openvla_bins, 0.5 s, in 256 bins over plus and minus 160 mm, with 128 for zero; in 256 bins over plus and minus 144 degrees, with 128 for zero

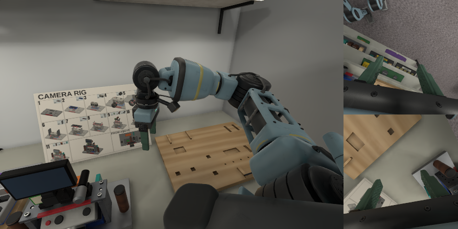R -75 79 491, -2 88 47, -13 46 -88, 80. L -342 297 -74, 0 88 48, -82 27 -50, 70. Base. Head -60 29. Camera 494, 0 -88 -48

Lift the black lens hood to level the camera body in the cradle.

128 128 128 128 128 128 185 128 128 128 128 128 128 162 95 134 123 128 128
